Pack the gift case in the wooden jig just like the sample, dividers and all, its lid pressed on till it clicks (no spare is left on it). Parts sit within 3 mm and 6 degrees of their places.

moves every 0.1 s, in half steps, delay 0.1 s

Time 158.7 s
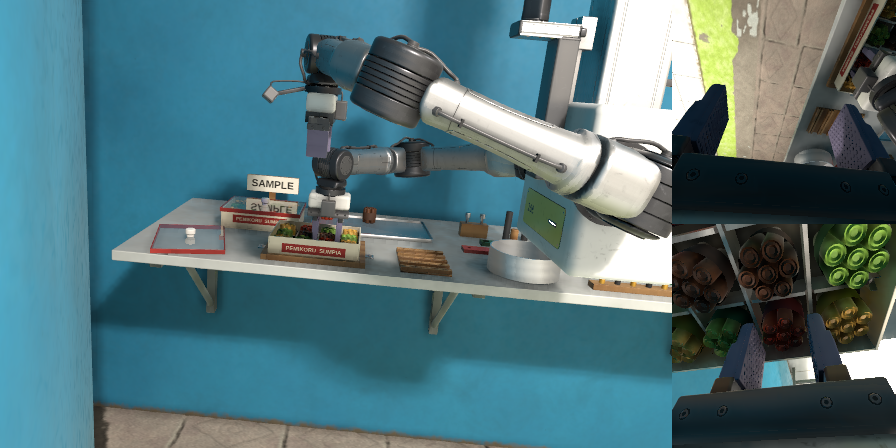C514 R500589564500600500600500495042e554544626 L493534518500600500504500600094e519499441

R499434502
R499448502
R500472500
hold
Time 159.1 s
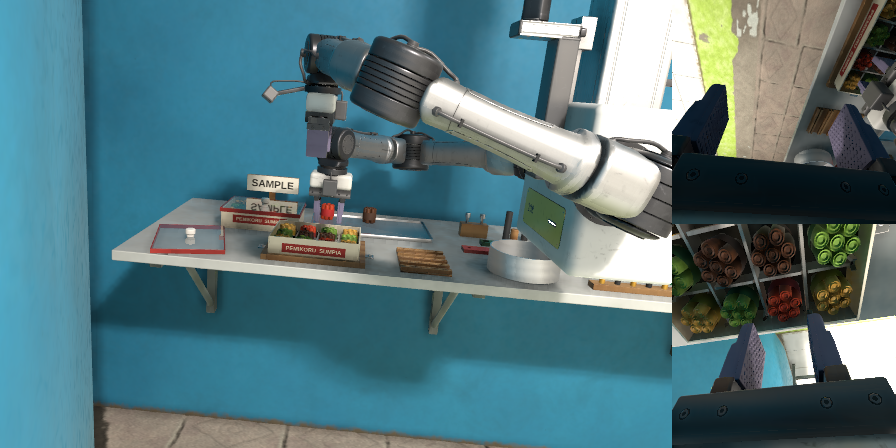C514 R500577565499600500600501495042e553540626 L493534518500600500504500600094e519499441

hold
hold
R500500500 B504500500
B515500500
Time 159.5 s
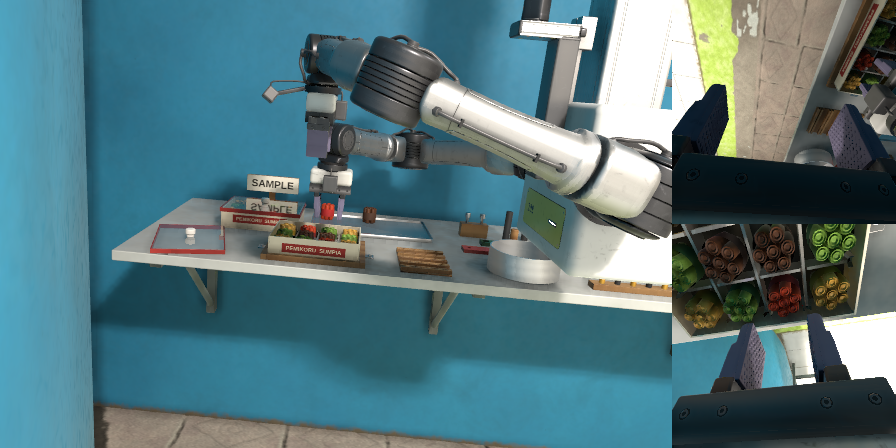C514 R500576564500600500600500495042e553540626 L493534518500600500504500600094e519498441

B531500500
B546500500
B556500500
B559500500
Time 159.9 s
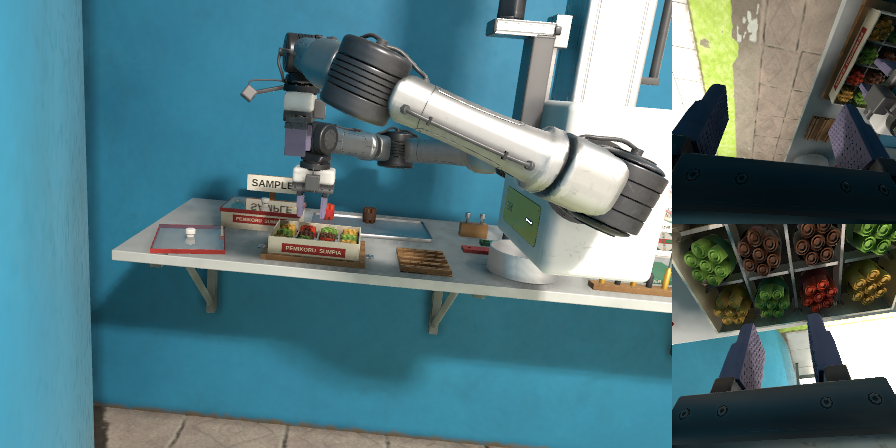C514 R483576565499600500600501495042e536540627 L476534519500600500504500600094e502498442

B556500500
B547500499
B532500499
B515500500
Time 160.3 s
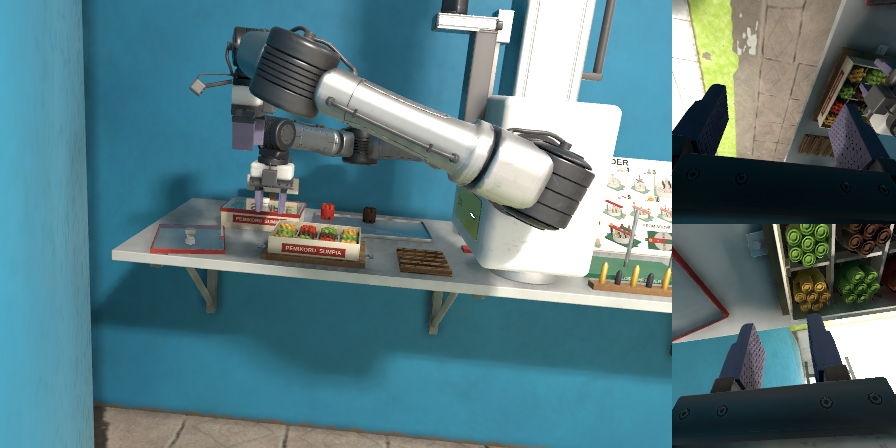C514 R463576566499600500600501495042e517540628 L455534520500600500504500600094e482499443

hold
hold
hold
hold
